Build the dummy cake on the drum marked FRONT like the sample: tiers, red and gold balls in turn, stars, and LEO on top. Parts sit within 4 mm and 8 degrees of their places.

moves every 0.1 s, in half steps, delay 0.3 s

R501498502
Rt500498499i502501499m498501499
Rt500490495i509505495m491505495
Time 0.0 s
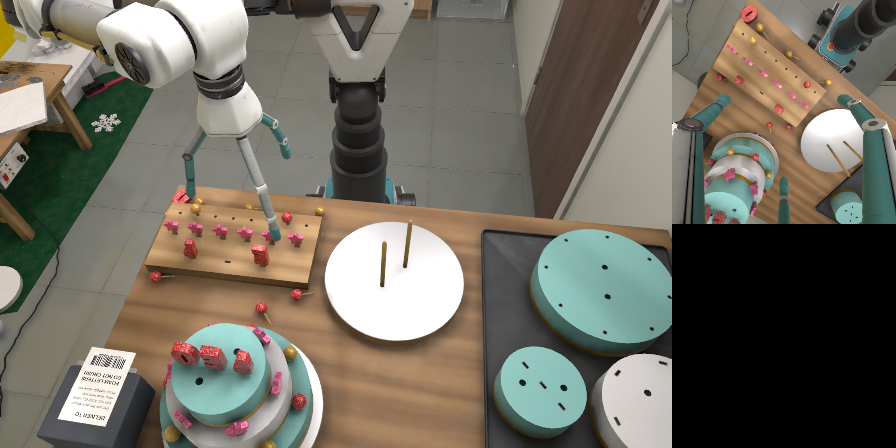C553 R459648381500600500600500497175t500404700i583548700m417548700e386590430

Rt500480489i517510489m483510489
Rt500476486i521512485m479512485
Rt500482488i516509487m484509487
hold
Rt500497498
Ri501501499m499501499
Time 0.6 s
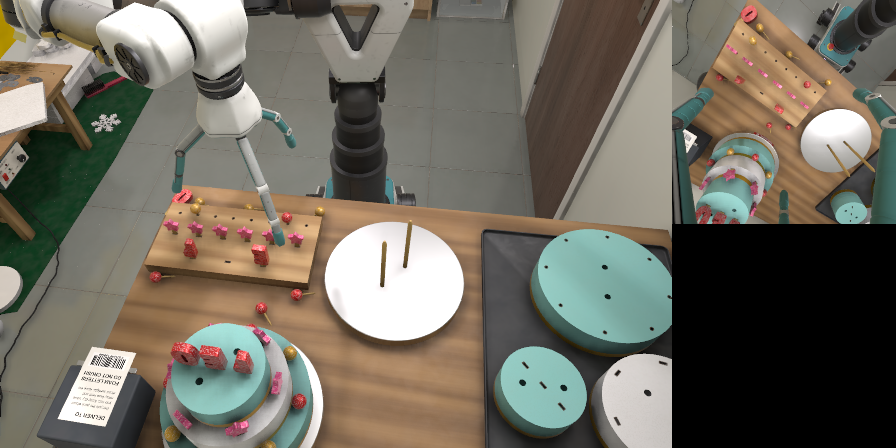C553 R459649381500600500600500497175t500380687i602559687m398559687e386590430

hold
B501503501
B505511502
B509522503
B514534505
B518544508
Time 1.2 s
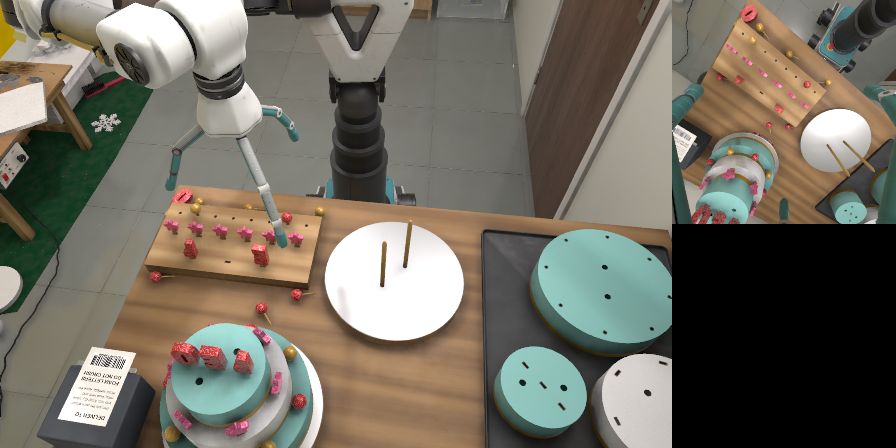C553 R459649380500600500600500497175t500375683i607562682m393562682e387590430

B521551509
B523556510
B524559510
B525560510
B525558510
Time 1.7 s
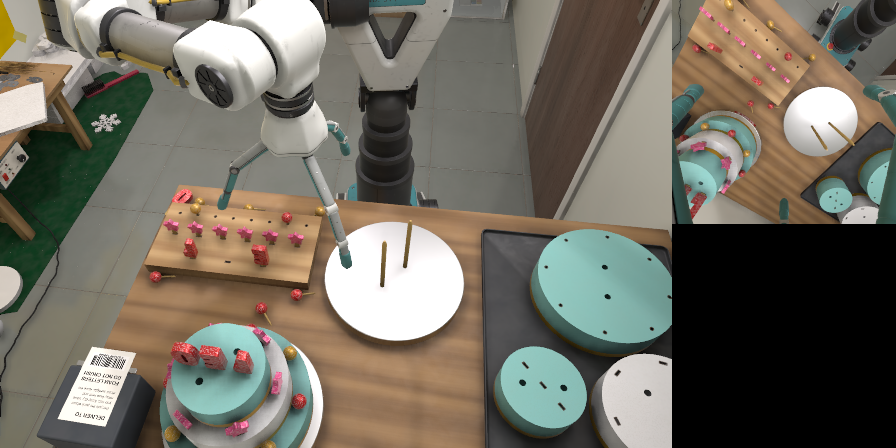C553 R481649371500600500600500500175t500375683i607562682m393562682e409589417

B523556510
B521551510
B518544508
B515536506
R495498503 B511526505
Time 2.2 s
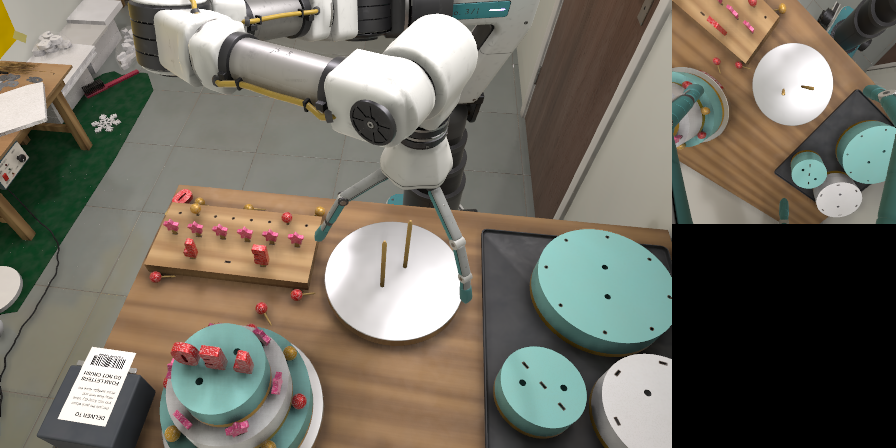C553 R521649355500600500600500504175t500375683i607562682m393562682e443590401

B507515503
hold
hold
hold
hold
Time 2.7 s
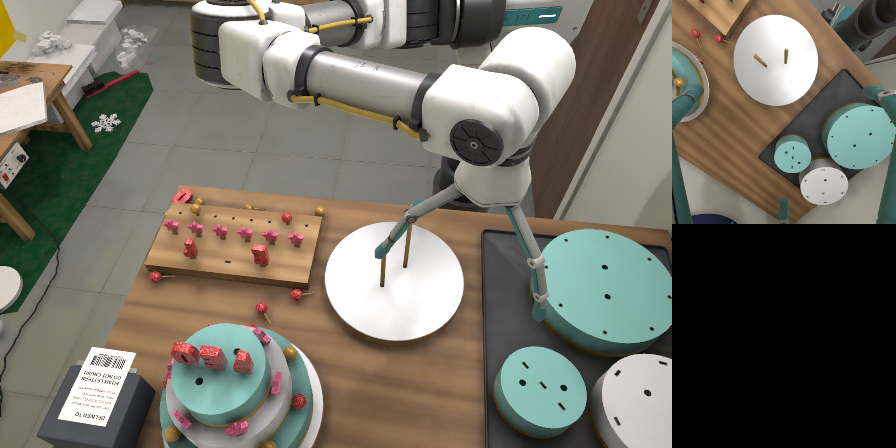C553 R539648349500600500600500506175t500375683i607562682m393562682e461590393

hold
hold
hold
hold
hold
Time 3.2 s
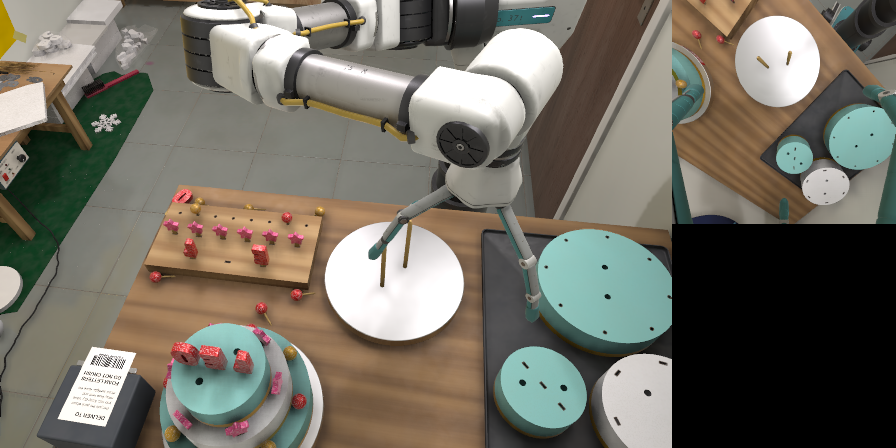C553 R537649349500600500600500505175t500375683i607562682m393562682e461590393

hold
R474498514500484500500
R444500529500466500500
R402504547500438500500
R374508560500416500500
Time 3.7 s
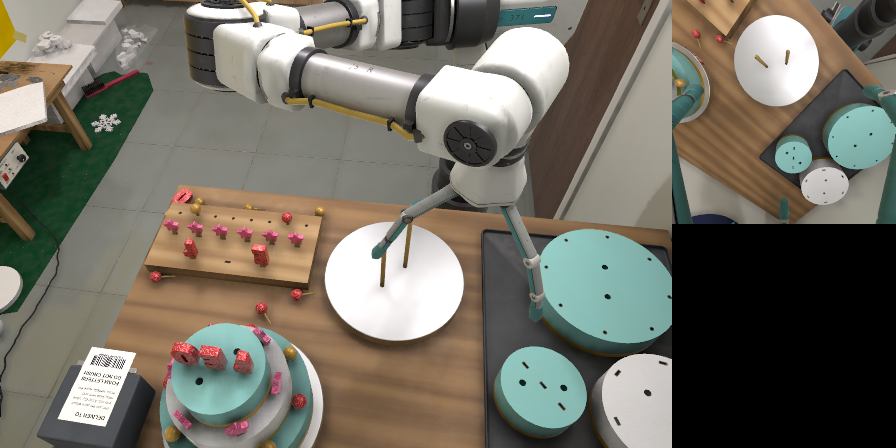C553 R538648349500600500600500505175t500375683i607562682m393562682e462590392

R366514564500406500500
R373516562499410502500
R396518551499428502500
R421516539499450502500
R454512524501472503500
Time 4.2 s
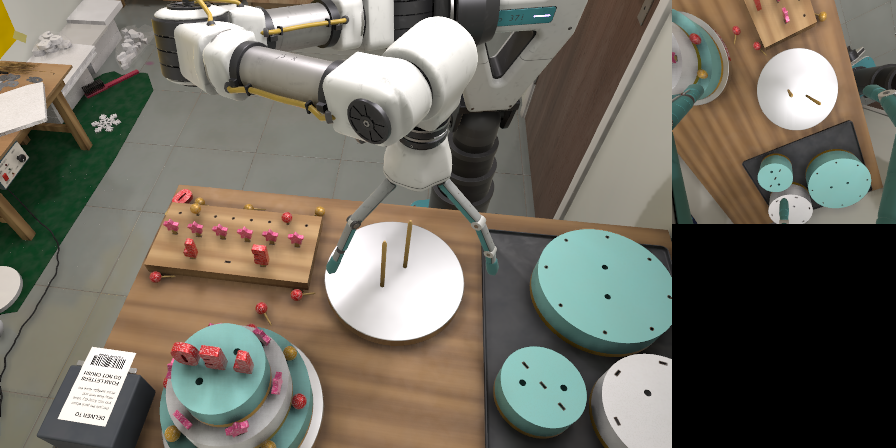C553 R516650359501600500585499552175t500375683i607562682m393562682e447597406

hold
hold
R503498503500498500500
hold
hold
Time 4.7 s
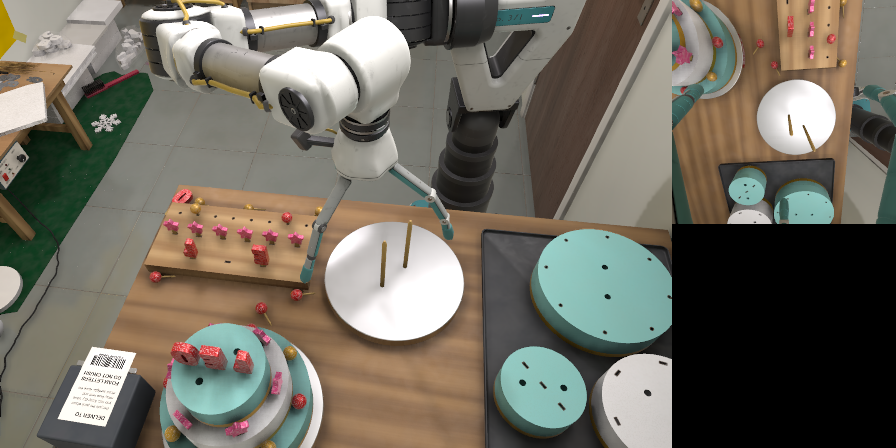C553 R503653365500600500567500574175t500375683i607562682m393562682e437605419

hold
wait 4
R503494503
hold
hold
hold
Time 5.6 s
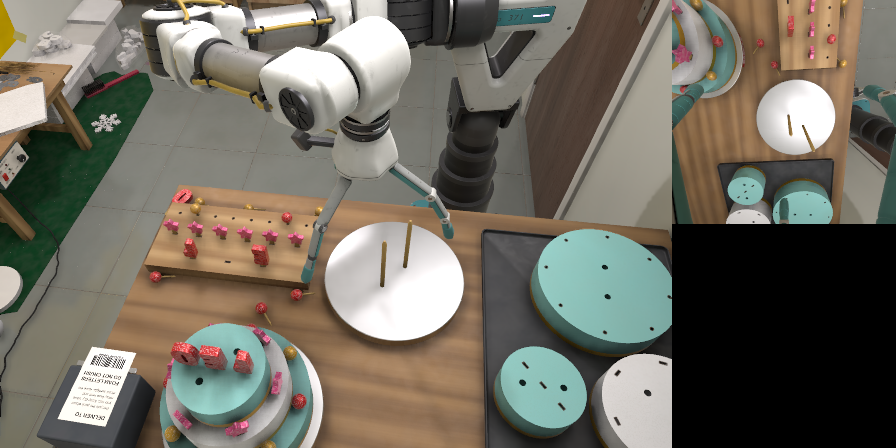C553 R503653365500600500567500575175t500375683i607562682m393562682e437605419

hold
R531502502500490500500e508488490
R563508500500476500500e522482465
R606516498499450502500
R636520498499424502500
R657526499500402500500
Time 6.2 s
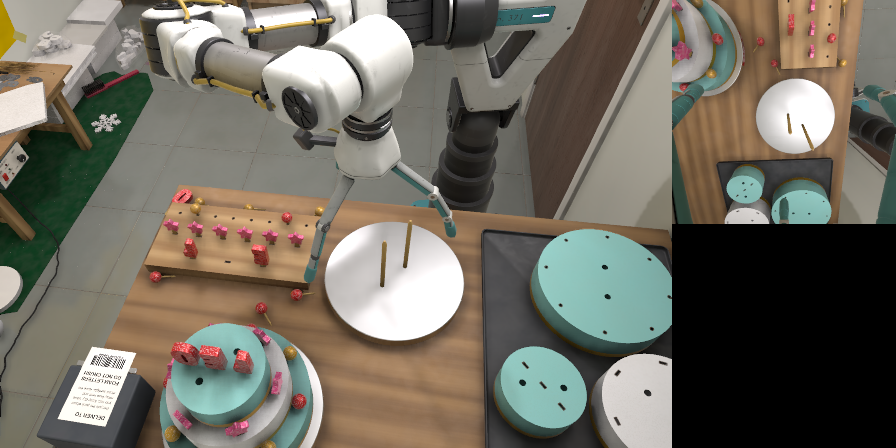C553 R505653365501600500565500576175t500375683i607562682m393562682e438604419

R668528498501390498500e593480390
R673530500501386498500
R673532500501384498500
R675534501499384497500
R674534498499384497500
